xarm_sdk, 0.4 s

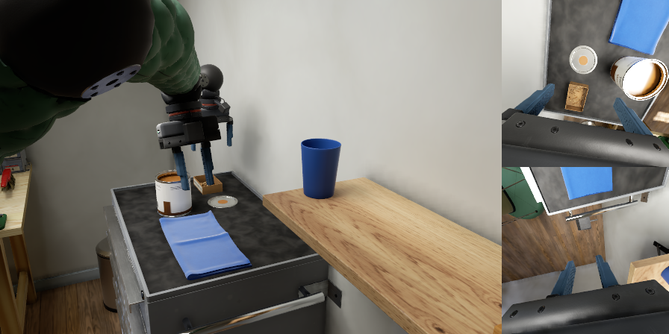R 600 -184 1231, 5 -27 -96, 100 2 5, 39. L 797 327 1149, 0 0 -100, -100 0 0, 110. Camera 387 -941 1529, 37 87 -33, 92 -40 -1
right.set_servo_cartesian([600.1, -183.9, 1231.5, 177.2, 16.0, 90.5])
right.set_gripper_position(299)
left.set_servo_cartesian([796.8, 326.7, 1149.4, -179.8, 0.2, -90.2])
left.set_gripper_position(850)

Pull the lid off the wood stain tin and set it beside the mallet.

right.set_servo_cartesian([600.8, -183.7, 1231.3, 177.2, 16.0, 90.6])
left.set_servo_cartesian([793.8, 337.6, 1161.1, -180.1, 0.4, -90.2])
